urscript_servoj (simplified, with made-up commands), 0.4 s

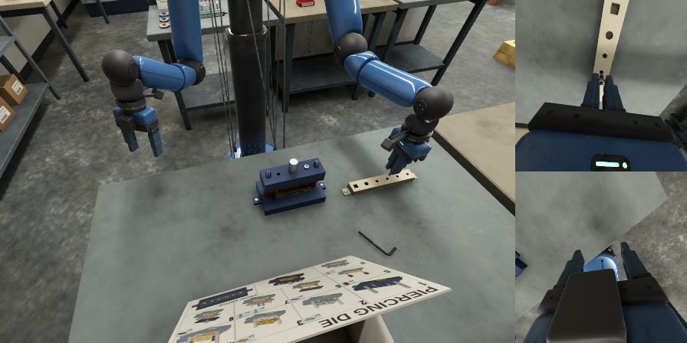R joints 30 7 119 0 -113 0, 431 -417 151, 18 -10 -98, -50 -87 0, 70. L joints 7 34 66 0 -99 84, 629 281 79, 1 0 -100, -100 -2 -1, 12. Torso joints 767. Base. Camera 996 -209 645, -62 13 -77, 24 97 -3
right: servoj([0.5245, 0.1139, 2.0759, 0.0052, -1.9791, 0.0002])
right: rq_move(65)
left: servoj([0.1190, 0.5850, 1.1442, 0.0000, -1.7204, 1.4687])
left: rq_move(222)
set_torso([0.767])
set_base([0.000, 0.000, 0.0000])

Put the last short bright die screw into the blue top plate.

right: servoj([0.5255, 0.1144, 2.0747, 0.0058, -1.9785, -0.0005])
left: servoj([0.0432, 0.6166, 1.2806, -0.0017, -1.8849, 1.6271])
left: rq_move(255)
set_base([0.000, 0.000, -0.0001])
